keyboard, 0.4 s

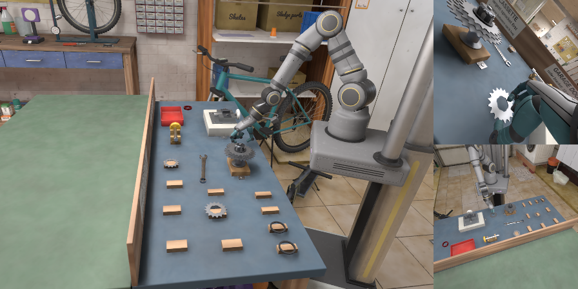R 131 561 1035, 0 100 0, -96 0 -27, 27, tips 13 12 91, 13 66 92, 6 37 62. Base. Camera 1377, 3 48 87, 100 -6 0

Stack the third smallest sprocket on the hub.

> f10 x8 index 1 -3 0
